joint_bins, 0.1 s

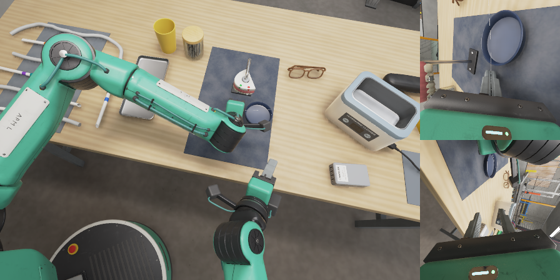R joints 93 19 -86 94 -136 52 -47, 727 89 920, 74 48 -47, 24 47 85, 40. L joints 108 33 -120 86 59 -81 22, 767 321 820, 51 54 -67, -37 -57 -73, 0. Torso joints 410. Camera 527 34 1461, 17 33 -93, 91 -41 2

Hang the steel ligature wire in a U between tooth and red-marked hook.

128 128 128 128 128 128 128 93 129 128 128 129 128 127 128 0 128
